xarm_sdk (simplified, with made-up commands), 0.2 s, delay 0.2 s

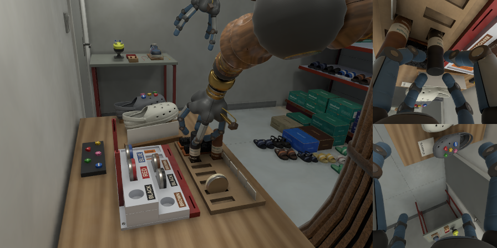R 591 -475 415, 37 -17 -91, 67 -63 39, 195, tips 0 -110 179, 109 0 179, 0 109 179, -109 0 179. L 583 -70 122, 25 -32 -91, 15 95 -29, 53, tips 0 36 178, 36 0 179, 0 -36 179, -36 0 179. Camera 646 774 531, -3 -91 -40, -100 2 3
right.set_servo_cartesian([591.3, -474.9, 414.7, 157.1, -7.1, 49.5])
right.set_gripper_position(850)
right.move_thumb(0.0, -109.6, 178.9)
right.move_index(109.4, 0.0, 179.0)
right.move_middle(0.0, 109.4, 179.0)
right.move_ring(-109.4, 0.0, 179.0)
left.set_servo_cartesian([583.4, -70.5, 121.7, -162.4, 16.3, 176.2])
left.set_gripper_position(231)
left.move_thumb(0.0, 36.3, 178.4)
left.move_index(36.2, -0.4, 178.7)
left.move_middle(0.2, -36.3, 178.5)
left.move_ring(-36.0, 0.2, 178.5)

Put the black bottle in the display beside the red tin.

right.set_servo_cartesian([591.3, -474.7, 414.6, 157.1, -7.1, 49.6])
left.set_servo_cartesian([583.9, -70.4, 108.7, -162.3, 16.4, 176.2])
left.set_gripper_position(148)
left.move_thumb(0.0, 29.0, 178.4)
left.move_index(28.2, -0.4, 178.3)
left.move_middle(0.2, -29.3, 178.1)
left.move_ring(-29.0, 0.2, 178.1)
